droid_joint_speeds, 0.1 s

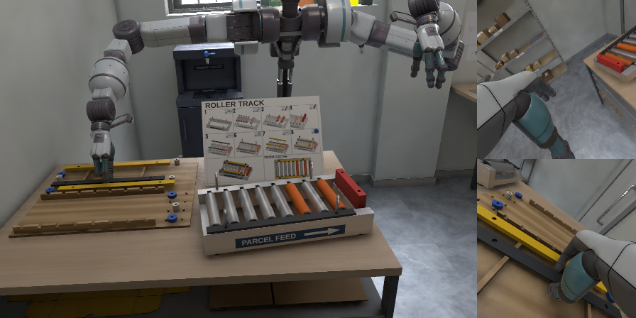R joints 114 98 -123 94 91 -20 -5, 542 -719 884, 10 0 -100, 100 0 10, 15, tips 21 33 153, 23 83 155, 9 54 93. L joints 37 69 5 135 66 -94 40, 524 378 1180, 0 0 -100, -100 0 0, 119, tips 21 14 152, 30 -130 154, 6 -130 154. Torso joints 511. Base. Camera 1812 -271 1512, -91 1 -42, 4 100 -5

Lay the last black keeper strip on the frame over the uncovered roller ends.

[0.00, 0.00, 0.00, 0.00, 0.00, 0.00, 0.00, 0.88, 0.000, 0.000, 0.000, 0.000, 0.000, 0.000, 0.000, 0.000, 0.000, 0.00, 0.00, 0.00, 0.00, 0.00, 0.00, 0.00, 0.00, 0.000, 0.000, 0.000, 0.000, 0.000, 0.000, 0.000, 0.000, 0.000, 0.000, 0.000, 0.000, 0.00]
